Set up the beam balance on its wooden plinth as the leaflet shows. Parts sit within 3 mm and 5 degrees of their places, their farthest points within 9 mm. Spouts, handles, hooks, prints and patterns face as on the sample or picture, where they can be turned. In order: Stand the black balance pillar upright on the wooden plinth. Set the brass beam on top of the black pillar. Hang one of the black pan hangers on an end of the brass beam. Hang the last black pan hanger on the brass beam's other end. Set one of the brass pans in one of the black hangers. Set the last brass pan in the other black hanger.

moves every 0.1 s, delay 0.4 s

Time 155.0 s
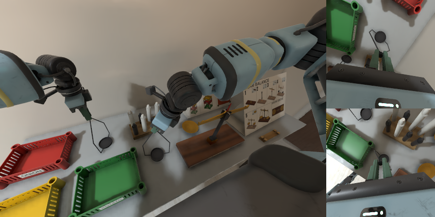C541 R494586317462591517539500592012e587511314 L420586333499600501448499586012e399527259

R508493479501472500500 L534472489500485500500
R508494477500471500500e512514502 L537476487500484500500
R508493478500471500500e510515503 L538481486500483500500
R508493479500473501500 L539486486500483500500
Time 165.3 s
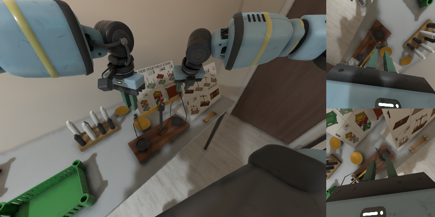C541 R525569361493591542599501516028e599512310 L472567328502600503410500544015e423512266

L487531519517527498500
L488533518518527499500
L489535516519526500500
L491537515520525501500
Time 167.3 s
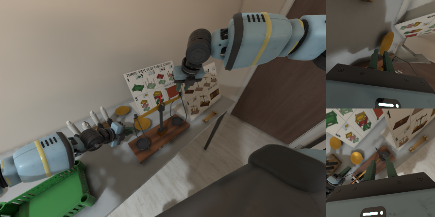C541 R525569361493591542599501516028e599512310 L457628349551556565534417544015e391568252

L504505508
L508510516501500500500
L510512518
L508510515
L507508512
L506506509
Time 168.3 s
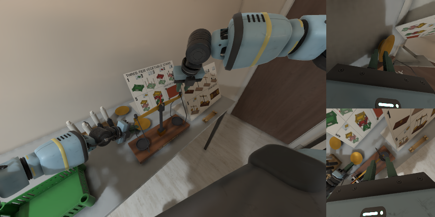C541 R525569361493591542599501516028e599512310 L461634356551555566534417543015e400574258

L500500500
hold
hold
hold
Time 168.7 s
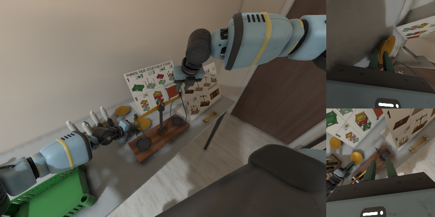C541 R525569361493591542599501516028e599512310 L462635358551555566534417543015e401575258

hold
R502497489500500500487e506502497 L500492500e498490502
R504493478 L500484500e495483503
R505491475 L498476499
R505494478 L496474497
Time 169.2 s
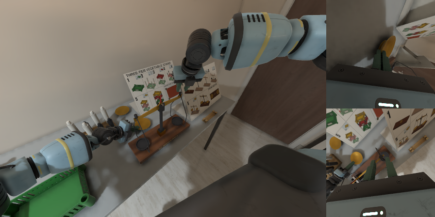C541 R525569361493591542599501516028e599512310 L462635358551556566534417544003e402575258

R502496488 L489467496
R500499496 L482463493
L478460491
L477460489
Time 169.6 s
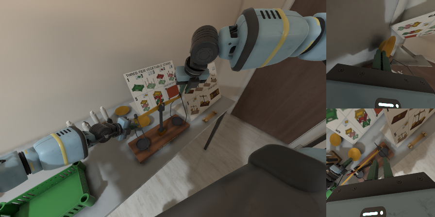C541 R526566353493590542599501516015e602512308 L462627358551555566534417543003e399569259

L477459489
L478460490e482479483
L480461491
L482464492
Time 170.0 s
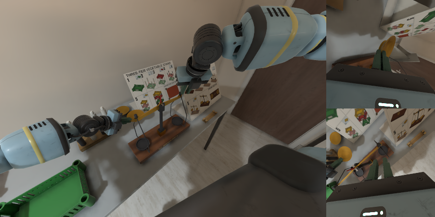C541 R526566351493591542599501516015e604511306 L454611354551556566534417544003e391560255

L486473494
L490481497
L496491499
L499497500
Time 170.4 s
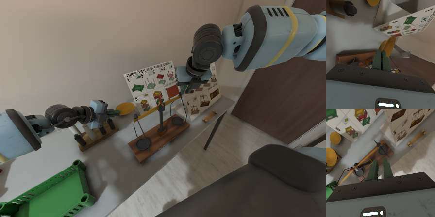C541 R526566351493591542599501516015e604511307 L445594350551555566534417543003e383551247

hold
hold
hold
B501498505
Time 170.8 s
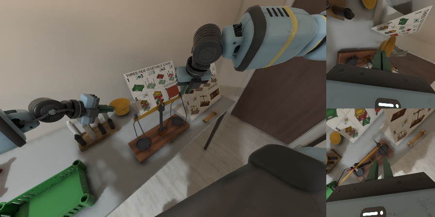C541 R526566351493591542599501516015e604511307 L441587349551555566534417543003e380548243

B501494513
B502489523
B503484532
B504479541
B505475548
B507473555
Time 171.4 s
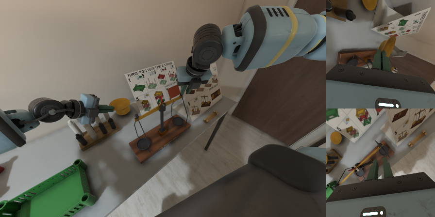C541 R527566351493591542599501516015e604511307 L441587349551555566534417543003e380548244

B508470562
B508467567
B508466570
B509464573
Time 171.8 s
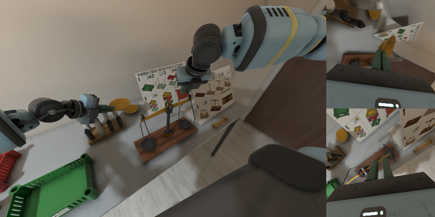C541 R526566351493591542599501516015e604511307 L441587349551555566534417543003e380548244

B509463574
R500501501 B509464574
B509464574
B509465572
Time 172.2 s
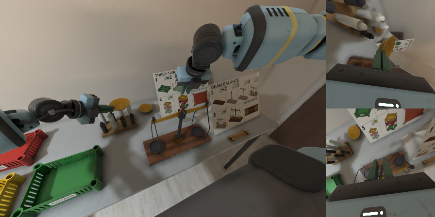C541 R526566351493591542599501516015e604511307 L441587349551555566534417543003e380548243

B508467568
B507469564
B507471558
B506474551
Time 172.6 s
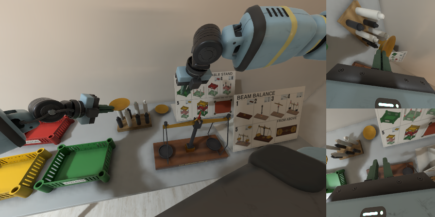C541 R526566351493591542599501516015e604511307 L441587349551555566534417543003e380548243

B505478544
B504482536
B503487528
B502492518
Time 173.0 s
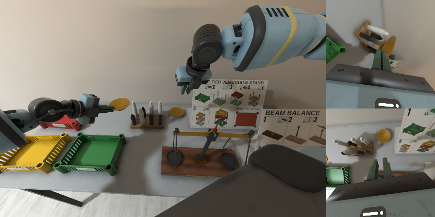C541 R526566351493591542599501516015e604511307 L441587349551555566534417543003e380548243

B500496509
hold
hold
hold
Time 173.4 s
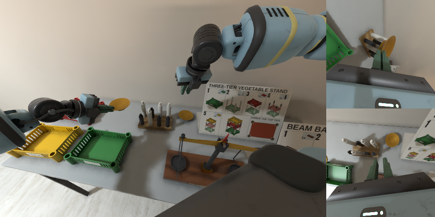C541 R526566351493591542599501516015e603511306 L441587349551555566534417543003e380548243

hold
R507505503504495498500
R515511505509488495500
R519521507513482493500
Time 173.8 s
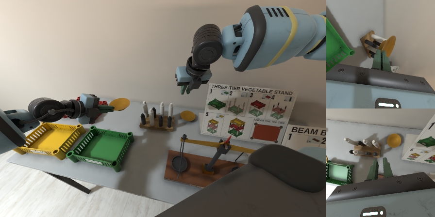C541 R526566351493591542599501516015e604511307 L441587349551555566534417543003e380548244

R518530509515479490500
R516538511516477487500
R513542512516476485500
R512546511515477484500e509524503
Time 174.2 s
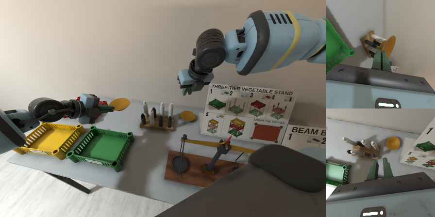C541 R530568352492588547597496524015e607513305 L441587349551555566534417543003e380548243

R511548511514478483500e504525506
R511549510513478481500
R510549510513479479500
R509547509513480478500
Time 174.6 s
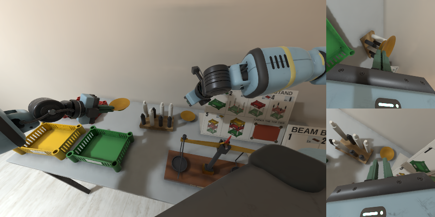C541 R536584357489577563581470551015e614522304 L441587349551555566534417543003e380548243

R509546507512481477500
R509542504511483477500
R509537502510485478500
R507527500507489482500
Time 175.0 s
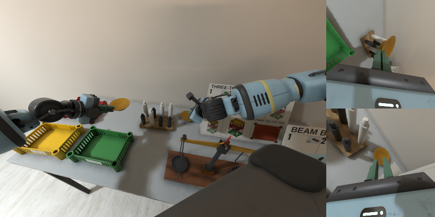C541 R541605361488567573549440564015e614531308 L441587349551555566534417543003e380548244

R505518499505493487500
R503509498503497494500
hold
R500500500500500500500
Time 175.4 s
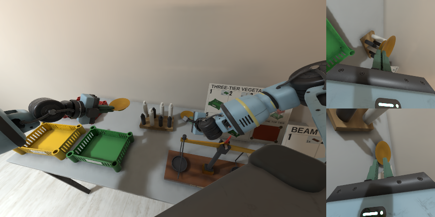C541 R545624364489559580508420559015e605538315 L441587349551555566534417543003e380548243

hold
hold
hold
R500503509
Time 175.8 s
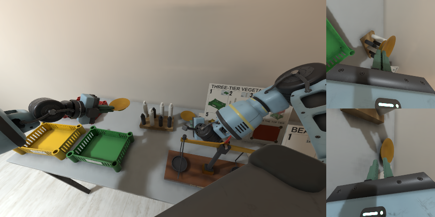C541 R546629363491556583494417555015e601540317 L441587349551555566534417543003e380548244

R500507518
R500508519
R500507515
R499507512
R499506509
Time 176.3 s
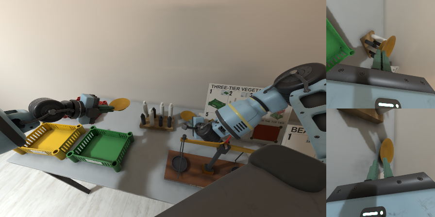C541 R546629366491556583494417555015e601541318 L441587349551555566534417543003e380548244

R499503505
R500501502
hold
R500500500500501500485
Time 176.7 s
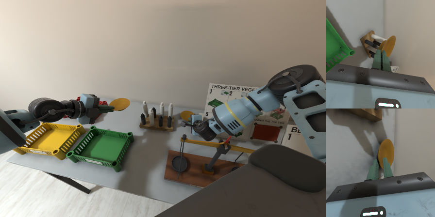C541 R546633372491556582494417556015e598542319 L441587349551555566534417543003e380548244

hold
hold
hold
hold
R500500500
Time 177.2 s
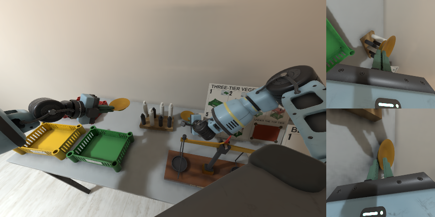C541 R546633373492556583495417556010e597543319 L441587349551555566534417543003e380548244

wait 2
R500492500 L493506497
R500483500500499500500 L486512494
R500475500501498500500 L477519490500501500500
R499470499501496500500 L473522488500502500500
R499462497500493500500 L471525488500502499500
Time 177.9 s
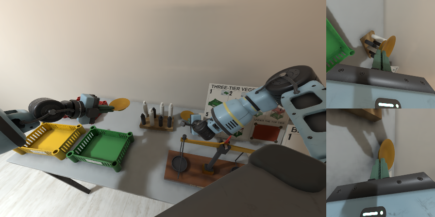C541 R546633373492556582495417556003e597543319 L441587349551555566534417543003e380548243

R498454495500490500500 L474523489500502500500
R499451493500489500500 L479518491
R499451493500488500500 L486511494
R498451493500486500500 L493506498
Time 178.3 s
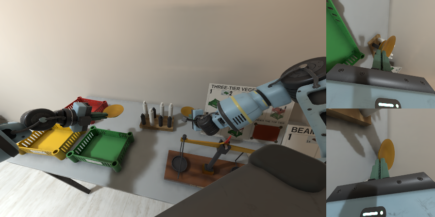C541 R546622373488556582492417555003e602537316 L431596344552556565535417543003e377555238

R498450493501486500500
R498449493501487500500
R498449493500487500500e502457469
R498451494500489500500 L500500499
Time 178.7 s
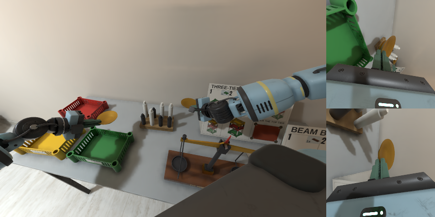C541 R545601370474556578482417553003e614525306 L422603341553556564536417543003e375561232

R499456495500492500500
R499465496500494500500
R500476497
R500488499501499500500
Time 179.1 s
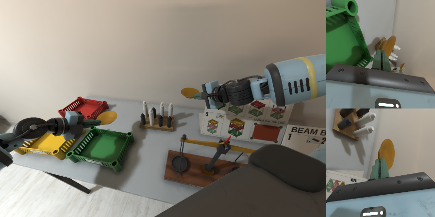C541 R544579366458556571472417548003e620510292 L422603341553556564536417543003e374562232

hold
hold
hold
B499500499
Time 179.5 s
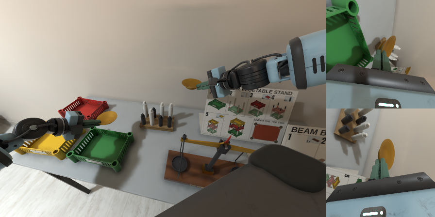C541 R544566364453556568468417546003e616495282 L422604341553556564536417543003e374562232

B493501495
B482502488
B469504480
B457506472
B448507466
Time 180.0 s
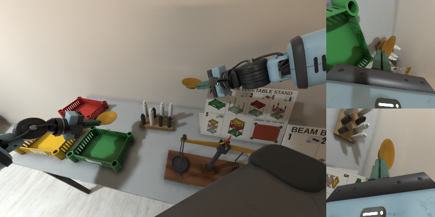C541 R544566364453556568468417546003e616495281 L422604341553556564536417543003e374561232

B441508462
B438509459
B437509458
B440508460
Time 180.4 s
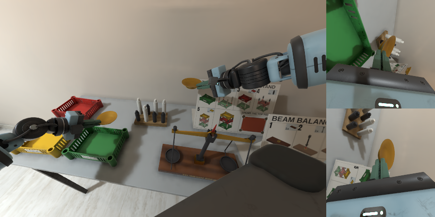C541 R544566364453556568468417546003e616495281 L422604341553556564536417543003e375561231

B445507464
B453507469
B464505476
B476503483
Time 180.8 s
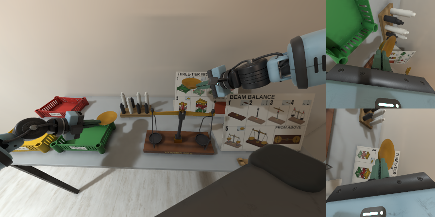C541 R544566364453556568468417546003e616495281 L422603341553556564536417543003e374562232

B488501492
hold
hold
L499500501500501499500
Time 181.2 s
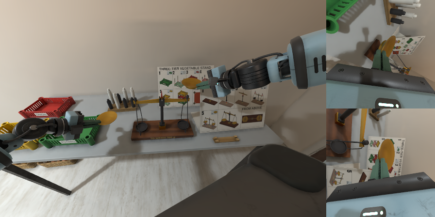C541 R544566364453556568468417546003e616495282 L422603341553556564536417543003e374562233

hold
L501499499500500500500
hold
hold
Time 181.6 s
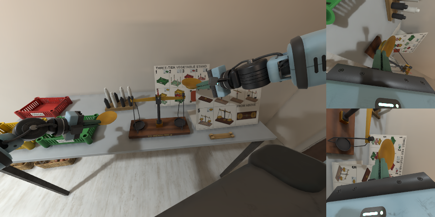C541 R544566364453556568468417546003e616495281 L422604341553556564536417543003e374561232

hold
hold
R510506499 L508507503
R520514498 L517516507
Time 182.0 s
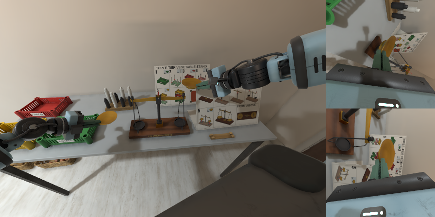C541 R544566364453556568468417546003e616495281 L422603341553556563536417543003e374562232

R528522492 L525526511
R530528485 L529530514
R516535482 L531528512
R500540484 L531522510
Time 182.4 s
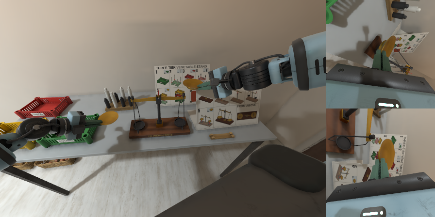C541 R547568364453556568468417546003e617496281 L425606342554556563536417543003e375562233

R484542489 L531513507
R475542493 L531505504e510490517
R478533496e505552521 L525499502e508487514
R485523497e502538513 L519499501
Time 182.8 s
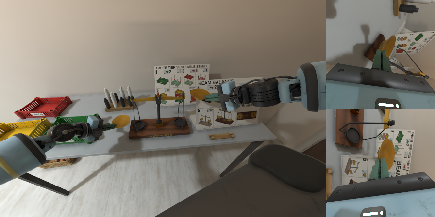C541 R555581358453556568468417546003e629508277 L437617347554556563536417543003e381568241

R488519498e495519514 L514498500
R487523498e489509519 L507501499
R487524499e483502523
R489530498e485506522
